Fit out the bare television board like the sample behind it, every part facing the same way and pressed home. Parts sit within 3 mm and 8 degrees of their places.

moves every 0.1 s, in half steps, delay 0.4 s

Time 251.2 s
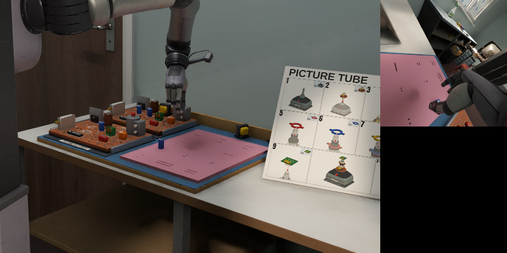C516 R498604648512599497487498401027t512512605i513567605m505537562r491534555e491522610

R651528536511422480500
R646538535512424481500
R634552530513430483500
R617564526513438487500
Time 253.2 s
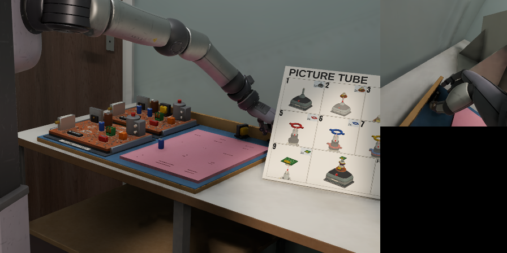C516 R561625664524591535583500444026t512513605i513566605m505537562r491534555e487550612

R496500498500502500500
hold
hold
hold
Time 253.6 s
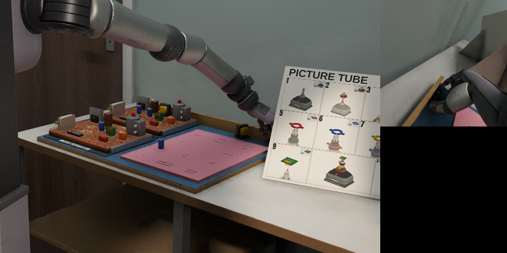C516 R562626665525591534582500442025t512513605i513565605m505537562r491534555e484554613

R497498499
hold
R497500499
R497500499500502500500e480524502
R496502498e477530504
hold
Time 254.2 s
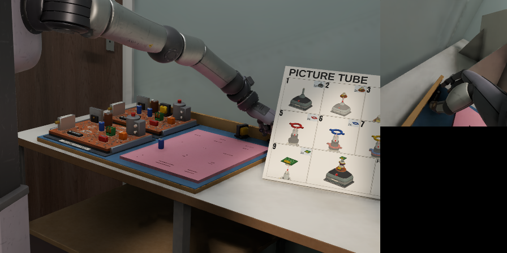C516 R561626665525591534581500442025t512513605i513565605m505537562r491534555e484555613

hold
hold
hold
hold
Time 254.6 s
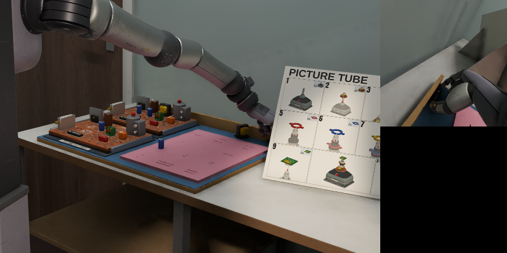C516 R561627665525591534581500441025t512513605i513565605m505537562r491534555e481559614

R499496503508500493500e530460492
R497498499514502489500
R498504492518502487500
R497512490518502487500
R497514495516502488500
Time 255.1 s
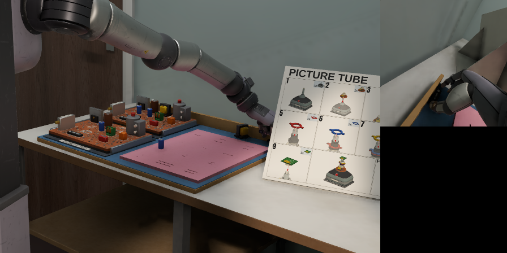C516 R561627664525591534581500441025t512513605i513565605m505537562r491534555e480560614

R497512499
R497508499505500497500
hold
R497500499
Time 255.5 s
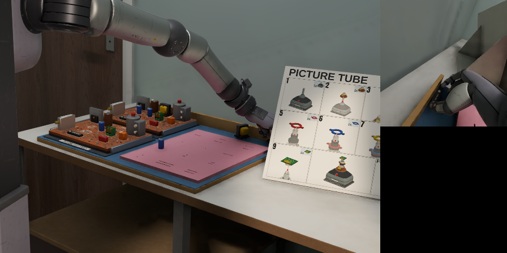C516 R561628664532585542580500440025t512513605i513565605m505537562r491534555e487551612

R497498499
hold
hold
hold
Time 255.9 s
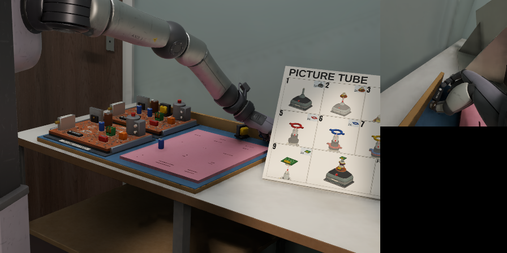C516 R561630664534582546580500440025t512513605i513565605m505537562r491534555e486552612

hold
R497496499
hold
R497496499
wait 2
Rt500505500i500495500
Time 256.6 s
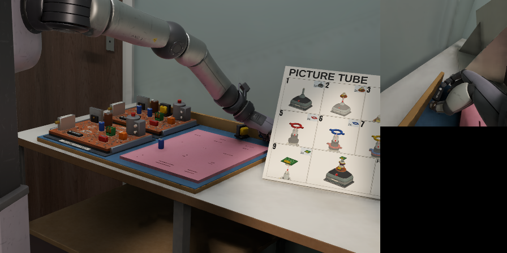C516 R561630665534582546580500440025t512513605i513565605m505537562r491534555e486552612

hold
Rt500505500
Rt500505500i500495500
R497490499t500505500
R497478499t500503499i500498499
R493456500500496500500t501504499i501496499m500500498r500500498
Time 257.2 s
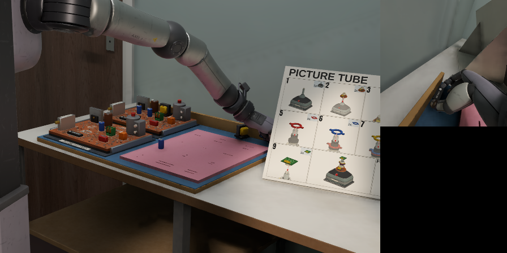C516 R561629665534582546580500440020t512517605i513561605m505537562r491534555e486552612

R483440498500488500500t501506499i501494499m500500497
R467434496500478500500t500506499r500500497
R453438495500470500500m500500497
R438446497500460500500
